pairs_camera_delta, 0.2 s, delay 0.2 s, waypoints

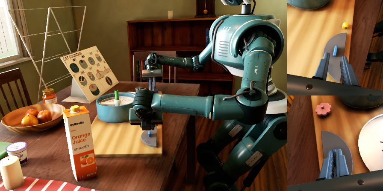R 47 -30 1455, -4 91 -41, -99 2 13, 7. L 16 116 972, 8 47 88, 100 -4 -7, 25. Base. Camera 1262, -5 -94 -33

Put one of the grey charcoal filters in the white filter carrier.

R: position x=-43 y=-37 z=-55 rotation rx=+1.4 ry=+22.0 rz=+7.9 grip=-7 | L: position x=+0 y=+0 z=+0 | base forward=+0 left=+0 turn_left=+0.0
